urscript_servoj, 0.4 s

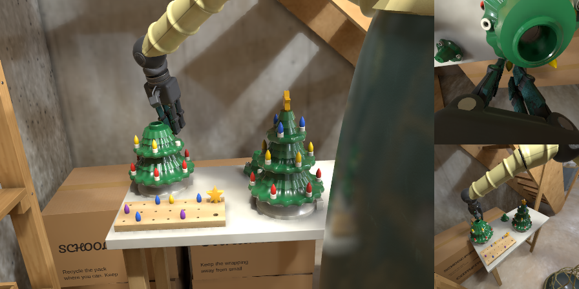R joints 120 -11 14 59 -29 -57 83, 985 -29 171, 19 -25 -95, 79 61 0, 20. Torso joints 620. Base. Camera -21 276 504, 85 -37 -36, -42 -91 -6
servoj([2.0977, -0.1883, 0.2406, 1.0338, -0.4987, -0.9925, 1.4469])
rq_move(210)
set_torso([0.620])
set_base([0.000, 0.000, 0.0000])

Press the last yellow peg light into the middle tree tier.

servoj([2.1153, -0.1870, 0.2432, 1.0395, -0.4929, -0.9990, 1.4428])
set_base([0.000, 0.000, -0.0003])
